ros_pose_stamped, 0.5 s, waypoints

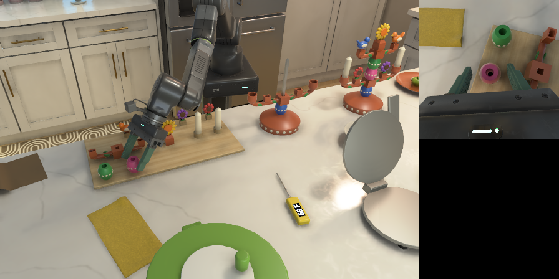R 751 -428 960, 33 -52 -79, -84 -54 0, 65. Base. Camera 1571 -359 1613, -79 15 -59, 18 98 0
pose: {position: {x: 0.7510, y: -0.4279, z: 0.9600}, orientation: {x: 0.831, y: -0.451, z: 0.286, w: 0.155}}
gripper: {position: 0.0651}
base: {forward: 0.0000, left: 0.0000, turn_left: 0.000}

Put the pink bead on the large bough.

pose: {position: {x: 0.7502, y: -0.4275, z: 0.9458}, orientation: {x: 0.831, y: -0.451, z: 0.287, w: 0.155}}
gripper: {position: 0.0182}
base: {forward: -0.0001, left: 0.0002, turn_left: 0.000}
